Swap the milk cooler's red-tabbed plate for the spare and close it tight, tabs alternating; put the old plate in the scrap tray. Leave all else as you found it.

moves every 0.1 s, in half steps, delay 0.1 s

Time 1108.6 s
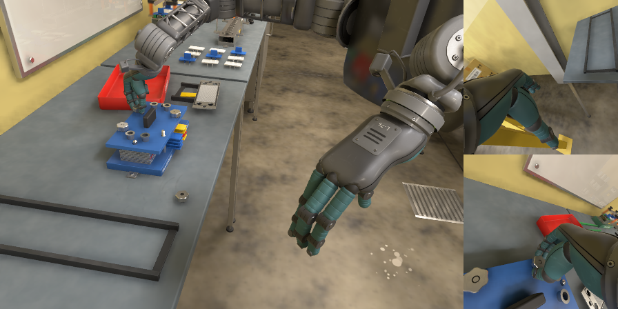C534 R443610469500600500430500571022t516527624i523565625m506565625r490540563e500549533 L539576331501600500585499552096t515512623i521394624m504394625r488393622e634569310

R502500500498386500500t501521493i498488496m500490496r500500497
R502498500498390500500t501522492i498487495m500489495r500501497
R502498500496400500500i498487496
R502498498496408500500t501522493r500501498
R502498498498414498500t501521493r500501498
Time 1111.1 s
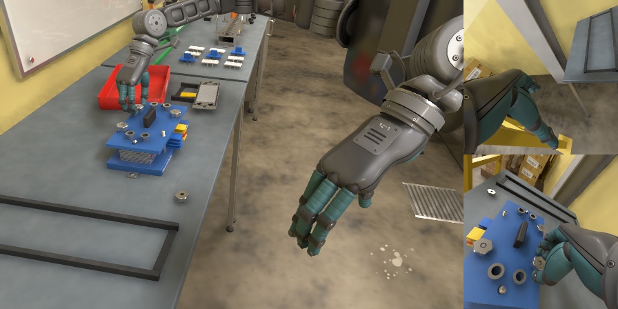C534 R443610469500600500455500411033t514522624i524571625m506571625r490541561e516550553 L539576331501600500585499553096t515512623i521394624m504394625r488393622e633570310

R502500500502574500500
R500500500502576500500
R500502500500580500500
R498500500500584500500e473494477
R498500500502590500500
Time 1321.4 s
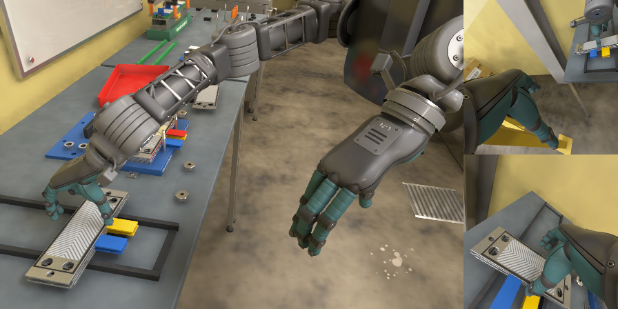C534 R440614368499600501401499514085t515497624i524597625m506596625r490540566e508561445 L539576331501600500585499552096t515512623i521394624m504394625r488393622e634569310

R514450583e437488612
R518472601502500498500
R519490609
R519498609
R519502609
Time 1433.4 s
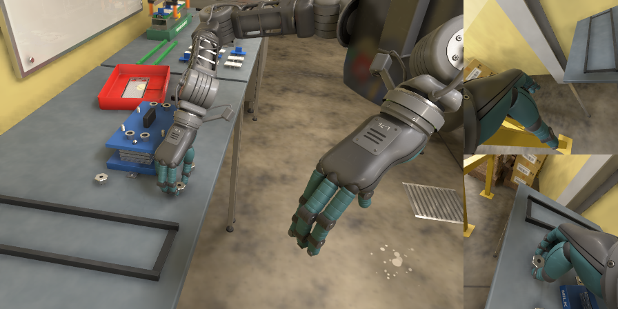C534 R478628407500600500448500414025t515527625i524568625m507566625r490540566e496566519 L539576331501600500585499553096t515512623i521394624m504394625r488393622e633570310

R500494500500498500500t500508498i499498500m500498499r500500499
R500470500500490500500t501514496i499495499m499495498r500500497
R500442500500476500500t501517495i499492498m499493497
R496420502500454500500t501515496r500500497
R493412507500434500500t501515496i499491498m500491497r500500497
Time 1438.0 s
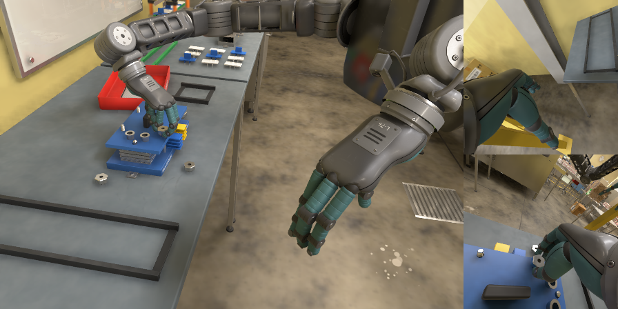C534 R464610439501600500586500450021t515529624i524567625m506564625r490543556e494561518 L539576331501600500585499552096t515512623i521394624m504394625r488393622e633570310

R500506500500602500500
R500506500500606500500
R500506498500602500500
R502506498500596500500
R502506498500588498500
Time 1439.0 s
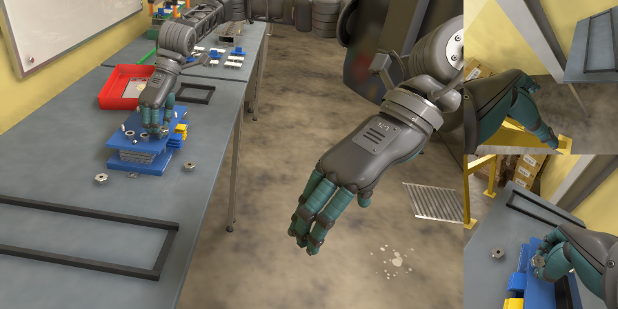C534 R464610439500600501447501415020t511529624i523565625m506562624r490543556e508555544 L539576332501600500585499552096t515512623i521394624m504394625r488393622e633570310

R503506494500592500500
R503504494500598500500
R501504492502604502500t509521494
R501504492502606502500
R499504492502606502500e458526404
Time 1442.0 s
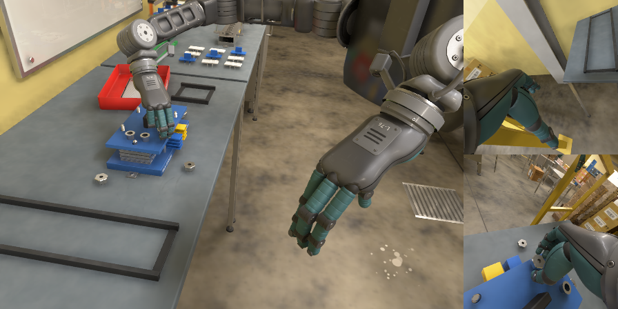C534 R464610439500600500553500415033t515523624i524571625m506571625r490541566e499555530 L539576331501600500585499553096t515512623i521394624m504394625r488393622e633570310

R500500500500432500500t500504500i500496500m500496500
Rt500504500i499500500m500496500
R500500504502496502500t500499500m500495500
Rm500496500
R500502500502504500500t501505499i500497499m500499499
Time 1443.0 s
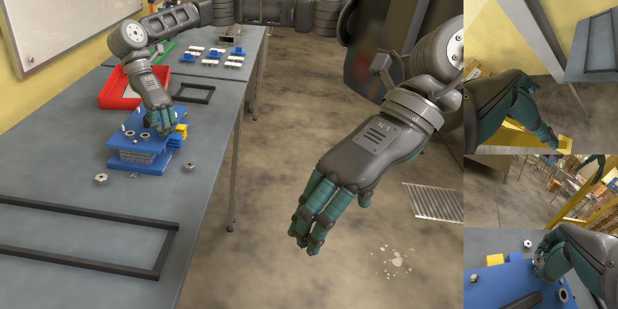C534 R464610439500600501556501417020t512530624i524567625m506563624r490541563e498555529 L539576331501600500585499552096t515512623i521394624m504394625r488393622e633570310

R504502500500594500500t506518494m500493497
R504502500498586500500r500501497
R506502497498580500500
R506502497500576500500
R505502495500576500500r500501497
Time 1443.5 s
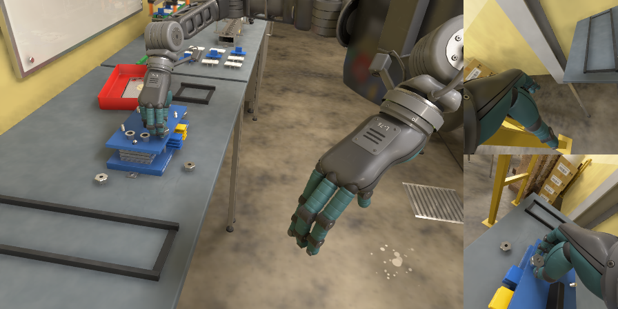C534 R464610439500600501476501403020t513529624i524566625m506562624r490542559e507552543 L539576332501600500585499552096t515512623i521394624m504394625r488393622e633570310

R505502495500578500500
R505502495500580500500
R505504493500588500500t507519494i498491497m500495498r500501499
R503504494502596500500e466504454
R503504492502602500500
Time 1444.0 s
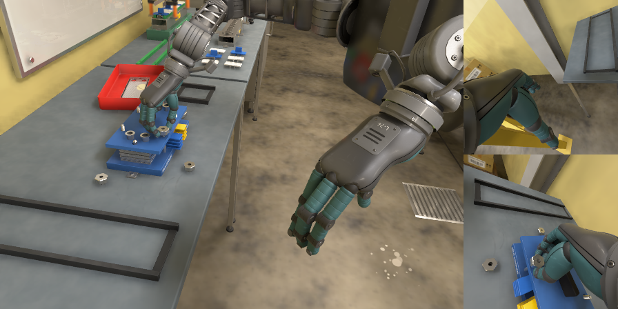C534 R464610440500600500417500444020t513529624i524566625m506562624r490543556e506553542 L539576332501600500585499552096t515512623i521394624m504394625r488393622e633570310

R501502492502604502500e452504415
R499502492502606502500e453506407
R499502492502606502500t508521494 Le498498500
R497500492502606502500
R497502492502602502500t507517495i499494498m500497499e473496411
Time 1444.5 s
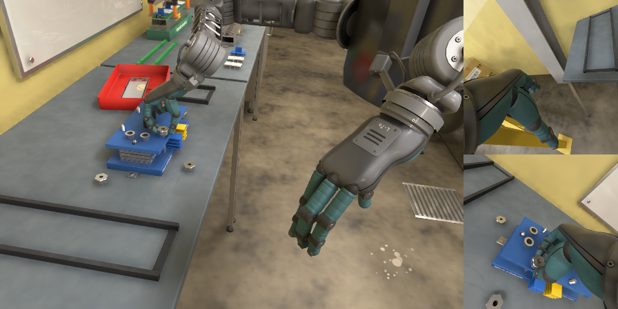C534 R465610440501600500406501534020t512528624i523565625m506561624r490543556e495554522 L539577332501600500585499553096t515512623i521394624m504394625r488393622e633570310

R495500493502570502500t503507499i500498500m500499500e484486437 Le502500500
R493500495502526502500t500499500i500501500m500501500e493478475
R493500495500468502500t501497500i500503500m500502500e502470518
R496502497498420500500t501495500i500505500m500504500
R498500498498398498500i500503500m500502499
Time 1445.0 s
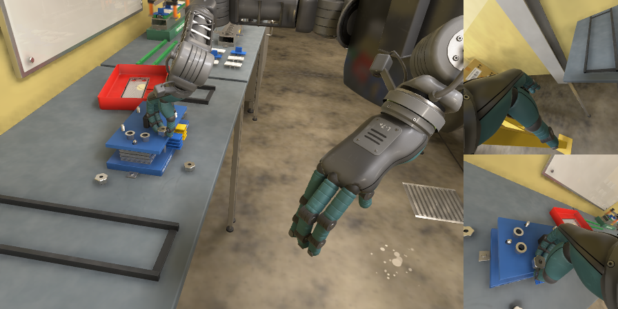C534 R465610439500600500426500568025t511525624i523566625m506565625r490543556e492550511 L539576331501600500585499553096t515512623i521394624m504394625r487393622e633570310

R502502502498392498500i500501500
R502500500498392500500i500499500
R502500500498392500500t502500500i500500501m500503501r500498504
R500498500496398500500i500501500m500504501r500497506
R500498500496402500500t502500500r500498507
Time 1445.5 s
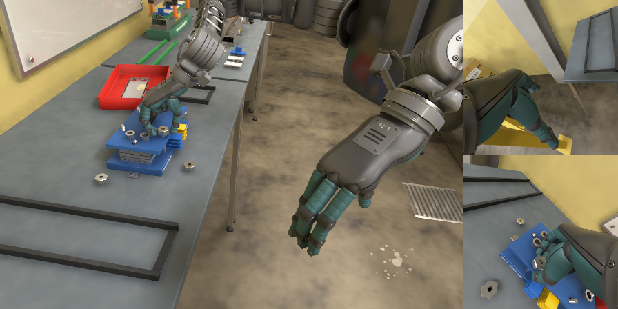C534 R465610439500600501402501478031t512522624i523569625m506567624r490543556e501549534 L539576331501600500585499552096t515512623i521394624m504394625r488393622e633569310

R500498498496410500500t502500500i500501500m500502501r500499506
R500498498496420498500
R500502496498424498500m501503501
R500502498498426498500m501504501e498494498 Le500502500
R498502498498426500500m501505501
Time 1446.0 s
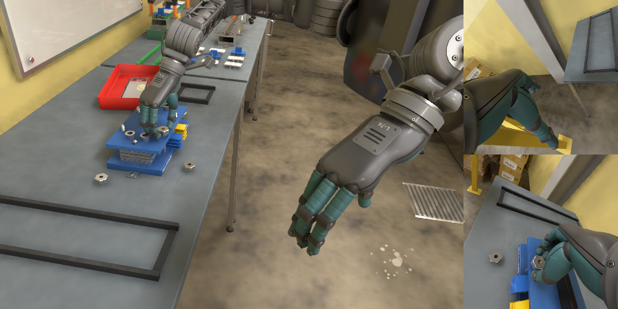C534 R465610439500600500447500415032t515522624i523571625m506568624r490540565e507550544 L539576331501600500585499553096t515512623i521394624m504394625r488393622e633569310

R496498498498426500500m500502501r500500501
R498500500500420500500m499500500
R500500500500414500500i500501500m500499500e473522459 Le500502500
R500500498500408500500
R502500498500400500500m500499500
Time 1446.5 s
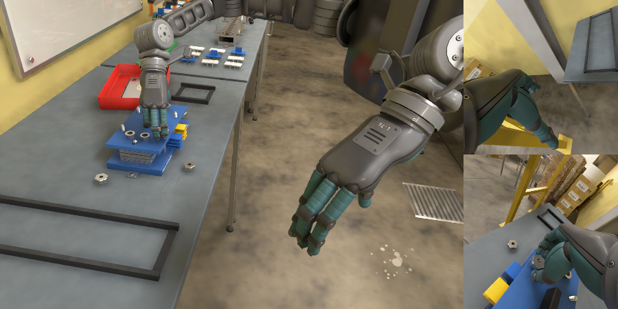C534 R464610439500600500516500401034t515522624i523571625m506572625r490540566e503551538 L539576331501600500585499553096t515512623i521394624m504394625r488393622e633570310

R500498498498394500500t500504500i500495500m500495500
R500500500498392500500i500495500m500495500
R500500500500412500500t500504500i500495500m500495500e473500423
R500500500500454500500t500503500i501500500m500494500
Rt500499500i500501500m500495500
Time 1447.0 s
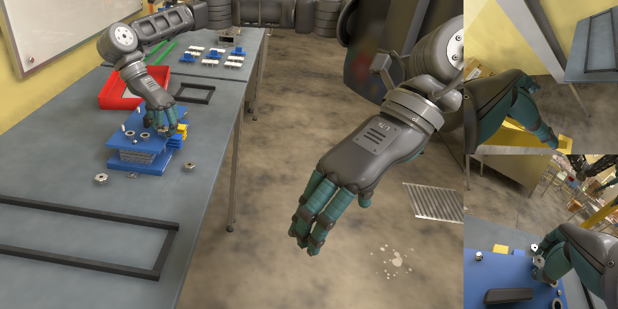C534 R465610438501600500587499451027t515526624i523568626m507567625r490540566e494555518 L539576331501600500585499553096t515512623i521394624m504394625r488393622e633570310

Rm500494500
R498500502502500502500t500505499i499496499m500497498
Rt501512497i499492498m500494497r500500497
R498502502t502519495i499489498m499491496
R498500502500520500500t502523493i499488497m499488495
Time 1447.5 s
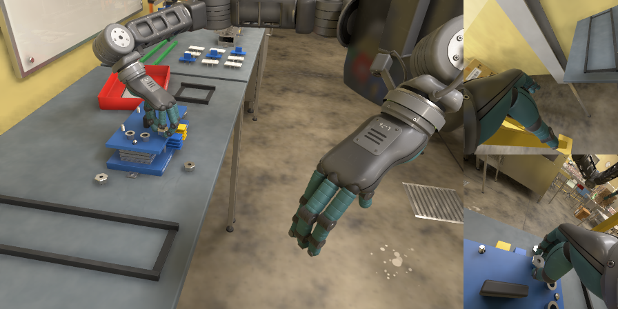C534 R465610438500600500590500457023t515527624i523567625m507564625r490540565e493555516 L539576331501600500585499553096t515512623i521394624m504394625r488393622e633570310

R498502502500562500500i499487497r500500497
R500502502502594500500t502523492i498486496m500487495
R500502502502606500500t502523492r500500497e539486590
R500502502500604500500r500501497
R502502500500598500500
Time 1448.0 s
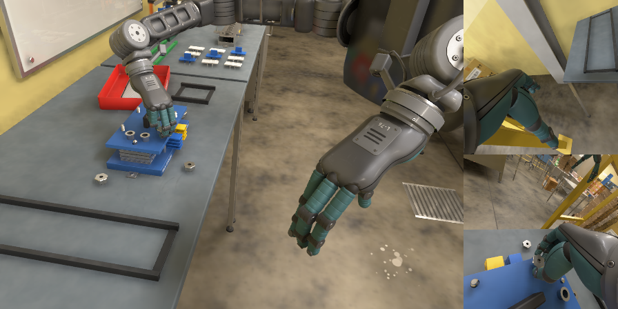C534 R464610439500600501552501415021t514528624i524566625m506563625r490540560e499554530 L539576331501600500585499552096t515512623i521394624m504394625r488393622e633570310

R502502500500592500500m499488495r500501497
R502502500500584500500
R502502500500578500500t504525491i498488496r500501498
R502504498500576500500
R502504498500576500500
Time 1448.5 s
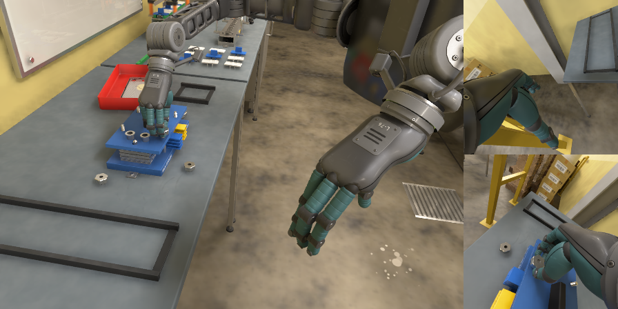C534 R464610439500600501473501404021t514528624i524565625m506562625r490542556e507552543 L539576331501600500585499552096t515512623i521394624m504394625r488393622e633570310

R504504498500578500500
R504504498502582500500
R502504496502588500500
R502504496502596500500
R502504496502602500500t506526492m500490496r500501500e455502427
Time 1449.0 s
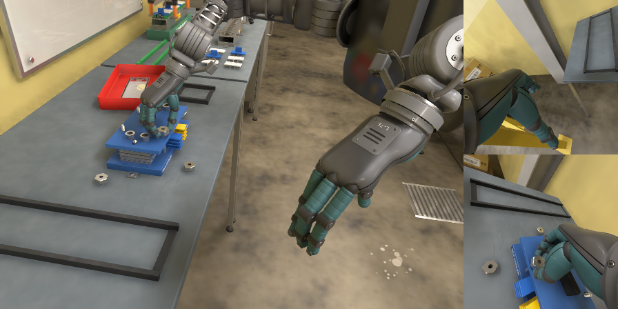C534 R464610439500600500415500447021t513527624i524564625m506562625r490542556e505552542 L539576332501600500585499552096t515512623i521394624m504394625r488393622e633570310

R500504496502606500500
R500504496504608500500
R500504496504608500500t508526491i498490497
R500504496504608500500e468508399
R500502496504596500500t506518495i498494498m500493497e475486410
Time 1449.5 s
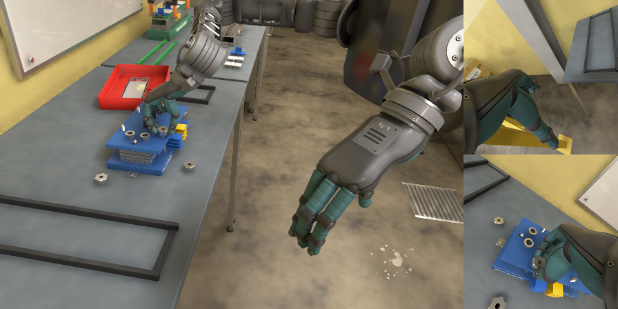C534 R465610439500600499408501539021t512527624i524564625m506562625r490543556e495554521 L539576332501600500585499553096t515512623i521394624m504394625r488393622e633570310

R498502496502558500500t501504499i500498499m500498499e485474445
R496502497502508500500t499498500i500501500m500501500e494472487
R498502498500452500500t500496500i501503500m500503500e506476532
R500502498500410498500t501495500i500507501m500508500r500499501
R502502500500392498500t502496500m500508500r500498505
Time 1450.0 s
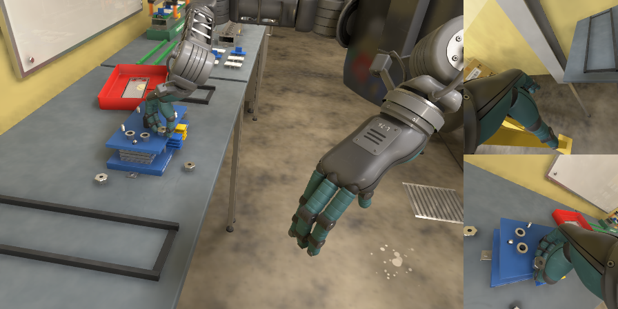C534 R464610439500600499423500564026t512524624i524565625m506565625r490543556e492549513 L539576331501600500585499553096t515512623i521394624m504394625r488393622e633570310

R502500502498390498500t502499500m500506500r500497507
R500500502498390500500m500503500r500498507
R500500500498392500500m500499500r500499505
R502500500498398500500t501501500m500499500
R500498500498404498500i500501500r500500502
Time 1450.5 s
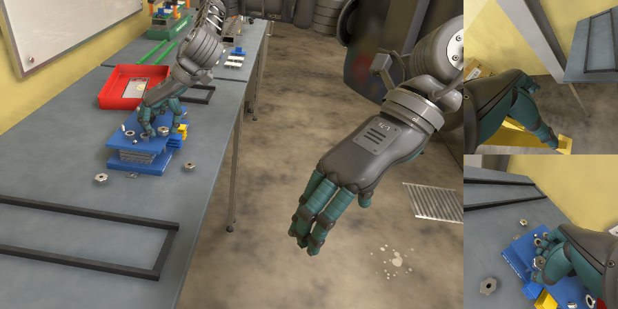C534 R464610439500600500404500471035t514521624i524570625m506572625r490540564e502549536 L539576331501600500585499552096t515512623i521394624m504394625r488393622e633570310

R498498498498412498500
R501500494496420498500
R501504494498424498500e505494505 Le498500500
R500504498498426498500m501505502
R498500500500426498500
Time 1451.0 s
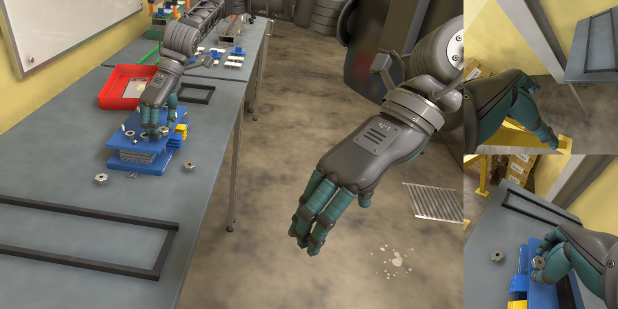C534 R465610439500600500453500412033t515522624i524571625m506569624r490540566e507549544 L539576331501600500585499553096t515512623i521394624m504394625r488393622e633570310

R498498500500426500500m500501500
R498498498498418500500m500499499e478516466
R500500498498410500500
R500500498500402500500
R500498498500394500500i500499500
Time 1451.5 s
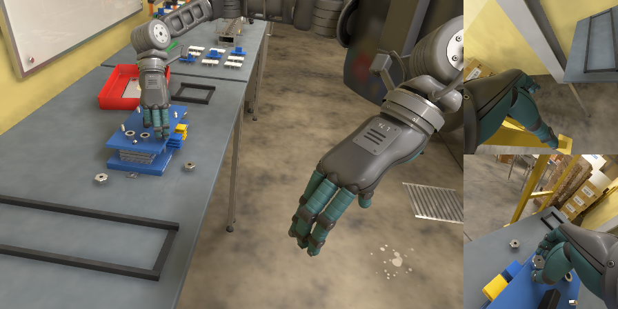C534 R464610439500600500524500403034t515522624i524571625m507572625r490540566e502552537 L539576331501600500585499553096t515512623i521394624m504394625r488393622e633570310

R500500498500390500500t500504500i500495500m500496500
R500500500498390500500
R500502500500418500500t500504500i500495500m500496500
R498500500502460502500t500504500i500499500m500496500
R498500502502490502500m500496500
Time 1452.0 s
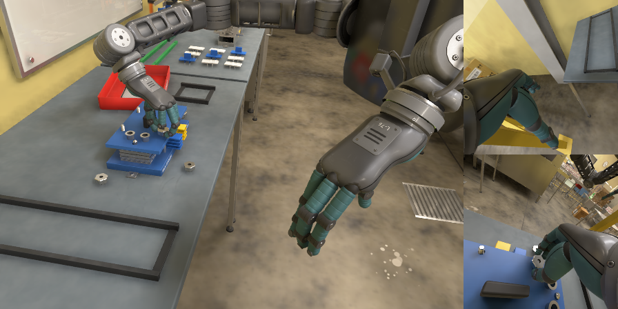C534 R465610438501600499592499460027t515526624i524567626m507568625r490540566e493555516 L539576331501600500585499553096t515512623i521394624m504394625r488393622e633570310

Rt500504500m500496500
Rt501504499i499496499m499498499
R500502502500528500500t502513496i499491497m499494497r500500498e507490527
R500504504502572500500t502521493i498487496m499490496r500500497
R500502504502600500500t502517495i499489498m500493498
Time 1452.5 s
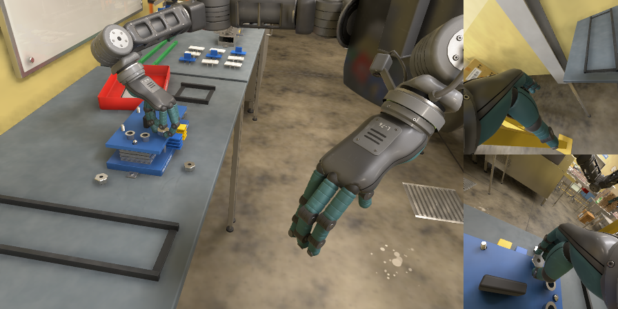C534 R464610438500600500590500457022t515528624i524567625m506564624r490540566e493554516 L539576331501600500585499553096t515512623i521394624m504394625r488393622e633570310

R502502504500608500500t504519494i498488497m500493497r500500497
R502502502500606500500t505521493i498487496m500492497r500500497
R502502502500602500500t505523493
R504502500500594500500t505523492i498487496r500501497e535482558
R504502500500586500500
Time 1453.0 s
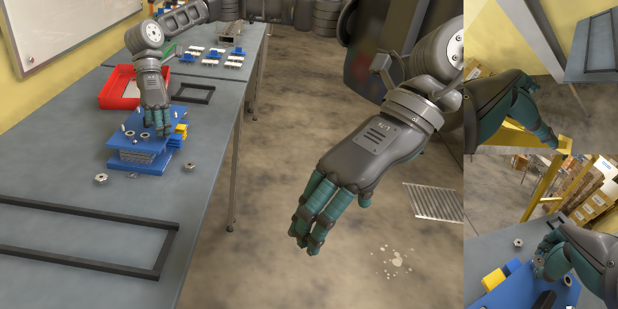C534 R464610439500600501520501402020t513529624i524566625m506563624r490540561e503553538 L539576331501600500585499552096t515512623i521394624m504394625r488393622e633570310

R504502498500578500500
R504502498500576500500t506523492r500501497
R506502497500576500500
R505504495500576500500
R503504496500578500500
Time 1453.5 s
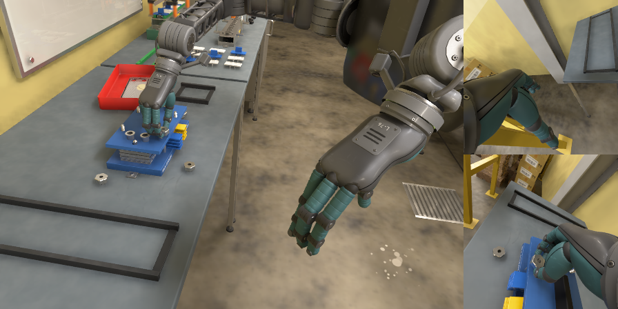C534 R464610439500600501449501414020t512529624i525566625m506563624r490542557e508551545 L539576331501600500585499552096t515512623i521394624m504394625r488393622e633570310

R503504496502586500500t508523492r500501499
R503504494502592500500
R501504494502600502500
R501504494502606502500
R499504494502610502500e452506403
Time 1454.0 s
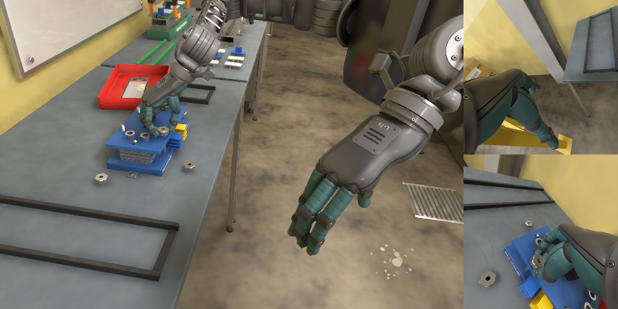C534 R465610440501600500403501477020t513529624i524565625m506562624r490543555e502552536 L539576332501600500585499552096t515512623i521394624m504394625r488393622e633570310

R497502494502612502500
R497502494502612502500
R497502494502600502500t506518495i498492498m500496499e475500410
R495502495502562502500t502505499i499498500m500499500e485484439
R496502497502514502500t500499500i500501500m500501500e494472481
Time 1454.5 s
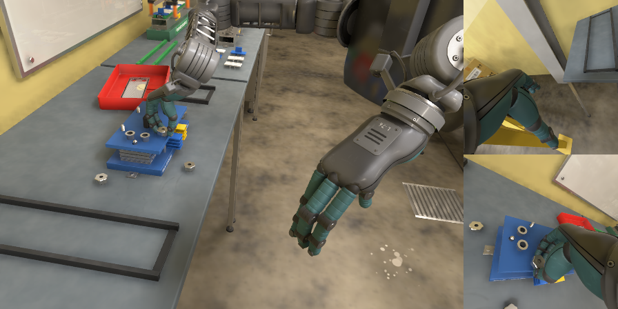C534 R465610439500600499426501568020t512528624i524565625m506562624r490543555e492554513 L539576331501600500585499553096t515512623i521394624m504394625r488393622e633569310

R496502498500458500500t501496500i501503500m500503500
R496500498500414498500t502495500i501506500m500505500r500500501e516480567
R500502498498392498500t503496500i500505500m500506500r500498505
R502500500498390500500t503497500r500497506
R502502502498390500500t502499500i499501500m501505501r500497507
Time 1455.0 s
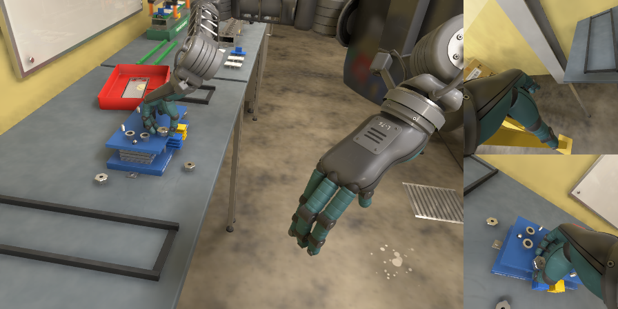C534 R464610438501600500405501532031t513522624i525570625m506567624r490542557e495549521 L539576331500600500585500553096t515512623i521394624m504394625r488393622e633569310

R500500500498390500500t501500500m501502501r500499506
R500498498496396500500
R500498498496404500500
R500498500496412500500
R503500494498418498500
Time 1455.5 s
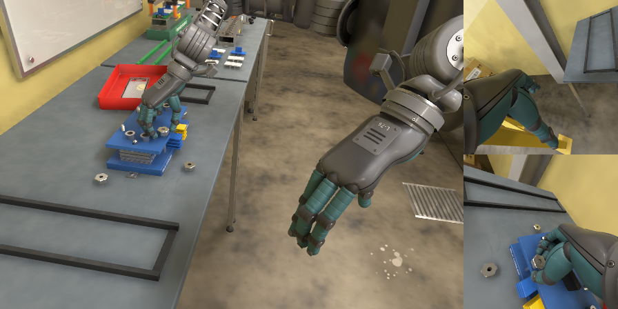C534 R464610440500600501419500441034t515522624i524571625m505570625r490540565e506550542 L539576332501600500585499552096t515512623i521394624m504394625r488393622e633570310

R503504492498424498500r500500501
R502504496498426498500m501504501e493496495
R498502500498426498500m500504501
R498498498498426500500m500501500
R498500498500420500500
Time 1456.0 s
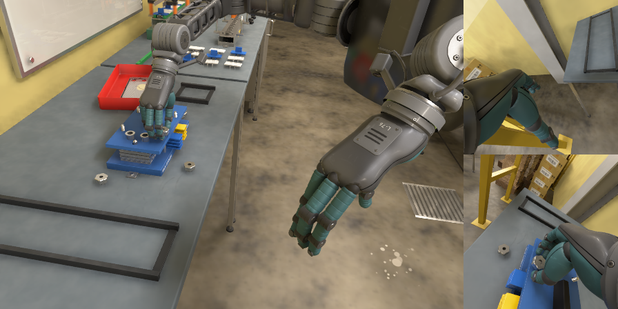C534 R465610439500600500477500403035t515522624i524571625m507572625r490540566e506549543 L539576331501600500585499553096t515512623i521394624m504394625r488393622e633569310

R500500498500412500500m500499500e470524453
R500500500498406500500
R502500500498398500500
R500498498500392502500t500504500i500496500m500495500
R500500498500390502500m500495500e460502402
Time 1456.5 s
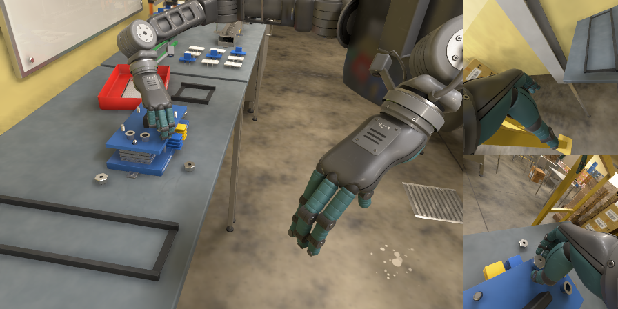C534 R465611439500600500555500417035t515522624i524571625m507572625r490540566e499554530 L539576331501600500585499553096t515512623i521394624m504394625r488393622e633570310

R500500500500410500500t500504500i500496500m500495500
R500498500500452500500t500503500i500496500m500495500
Rt500503500i500500501m500495500
Rt500498500i500501500m500494500
Rt501507499i499496499m500496498r500500499
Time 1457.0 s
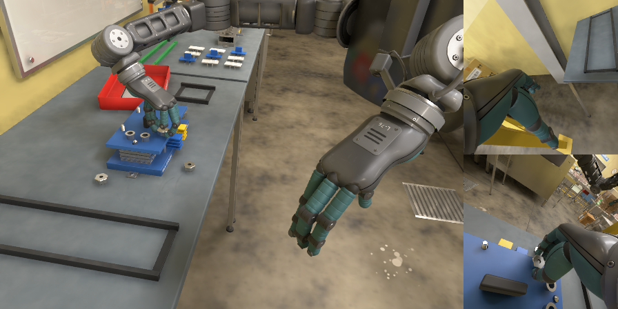C534 R465610439500600499593499464025t515526624i524567626m507565626r490540566e493555515 L539576331501600500585499553096t515512623i521394624m504394625r488393622e633570310

R498502502502520500500t501515496i499492497m499493496r500500497
R498504502502562500500t502521494i499488497m499490495
R500502504502596502500t502517495i499491497m499491496r500500497e531492587
R500502504500608500500t502519494i498490497m500491496r500500497
R500502502500608500500t503521494i498489497m500489496
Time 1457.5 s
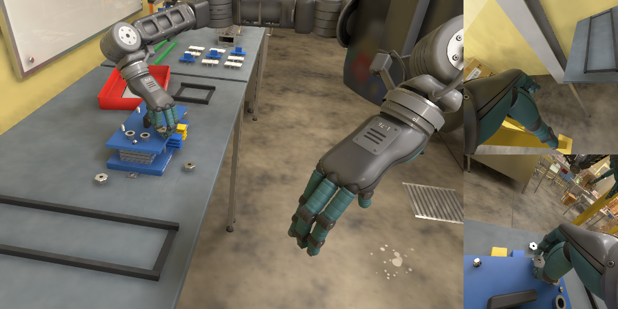C534 R465610439500600501572501431021t514528624i524566625m506564625r490540563e496554524 L539576331501600500585499552096t515512623i521394624m504394625r488393622e633570310

R500502502500602500500t504522493i498488497r500500497
R502502502500596500500r500501497
R502502500500586500500
R502502500500578500500r500501497
R504502500500576500500
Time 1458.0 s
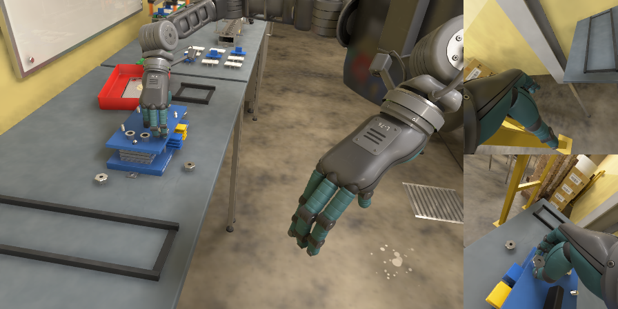C534 R464610439500600501491501400021t514528624i524565625m506563625r490541559e506552542 L539576331501600500585499552096t515512623i521394624m504394625r488393622e633570310

R504504500500576500500e507492511
R504504500500576500500t504523492r500501499
R504504500502578500500
R504504498502584500500
R502504498502590500500
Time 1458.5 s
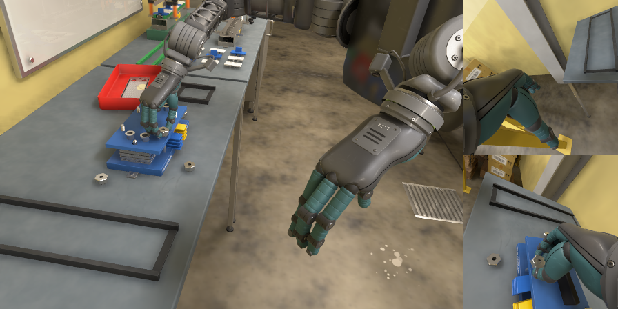C534 R464610439500600500429500430021t514528624i524565625m506563625r490542556e507551544 L539576331501600500585499553096t515512623i521394624m504394625r488393622e633570310

R502504498502598500500
R502504498502606500500
R500504498504610500500e452510405
R500504498504610500500
R500504498504610500500e464512398
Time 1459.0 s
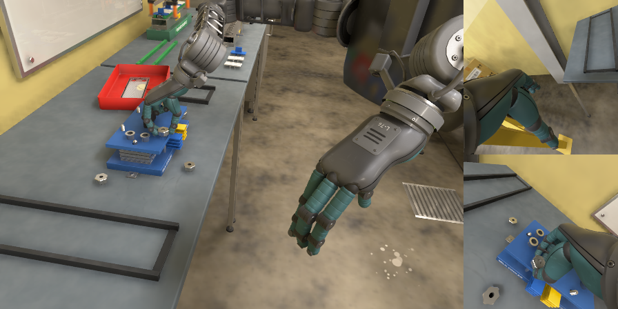C534 R465610439500600499401500513021t513527624i524565625m506563625r490542556e497553528 L539576332501600500585499552096t515512623i521394624m504394625r488393622e633569310

R500504498504606500500t505519494i498492497m500492497r500501500e470498405
R498502498504572500500t502508498i499497499m500497499e482486436 Le502498498
R498502498502526500500t501499500i500501500m500501500r500499500e493478473
R500502500500466500500t501497500i501504500m500503500r500499500
R500502500500418498500t501496500i500505500m500505500e515478561
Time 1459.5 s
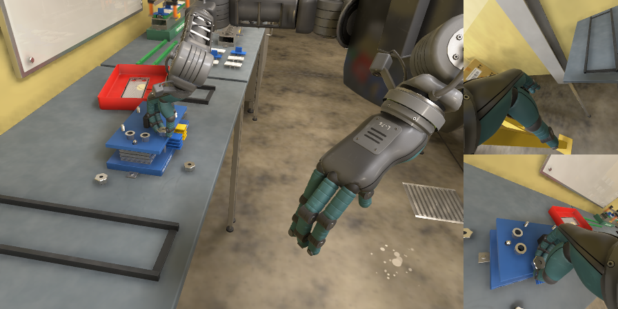C534 R465610439500600499433500574023t512526624i524565625m506564625r490543556e492552510 L539576331500600500585500553096t515512623i521394624m504394625r488393622e633569310

R500502500500396498500t502496500i500506500m500507499r500499504
R502502500500390500500t502497500m500506500r500499505
R502502500500390500500t502499501r500499507
R500500502498390498500m500501501r500499506
R500500500498396498500t500501500
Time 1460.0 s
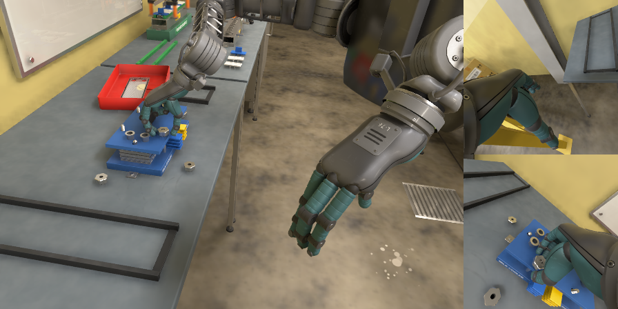C534 R465611439500600500400500496035t515521624i524571625m506572625r490541561e498549530 L539576331501600500585499552096t515512623i521394624m504394625r488393622e634569310

R500500500496402500500t500501500i500500501
R500498498496410500500r500500501
R502500496498418498500
R501500492498422498500
R501504494498424498500m502507502
